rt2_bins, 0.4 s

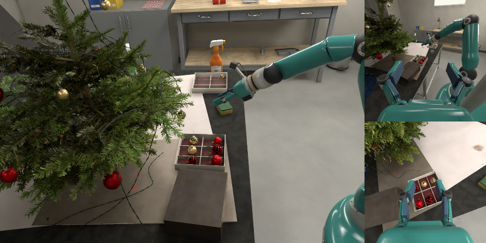R 545 -512 1087, 81 -17 -57, -30 -94 -14, 48. L 251 100 1298, 41 -91 -7, -91 -40 -5, 96. Camera 520 467 1690, 15 -80 -58, -99 -13 -8

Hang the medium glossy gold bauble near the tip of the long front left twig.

0 173 102 76 122 137 78 126 128 128 128 128 128 128 0
